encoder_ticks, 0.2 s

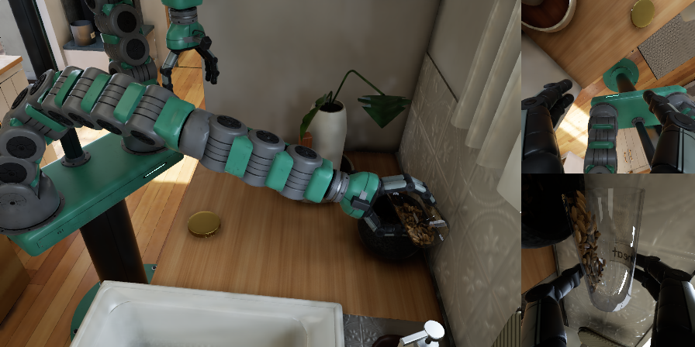R joints -56 17 27 11 44 2 -90, 942 129 1085, 88 39 -27, 15 31 94, 62, tips 0 -39 145, 12 40 146, -12 39 146. L joints -9 -3 -3 22 6 33 87, 370 133 1191, 0 0 -100, -22 -98 0, 100, tips 0 59 145, 12 -58 147, -12 -58 147. Camera 1010 -478 1600, -45 64 -62, 81 58 1
1407,2239,2353,2171,2550,2067,1020,62,0,-39,145,12,40,146,-12,39,146,1944,2014,2013,2304,2118,2424,3035,100,0,59,145,12,-58,147,-12,-58,147

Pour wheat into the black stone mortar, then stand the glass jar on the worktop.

1474,2241,2317,2181,2582,2073,1081,47,0,-3,133,12,10,139,-12,8,139,1944,2014,2013,2304,2119,2424,3035,101,0,60,145,12,-58,147,-12,-58,147
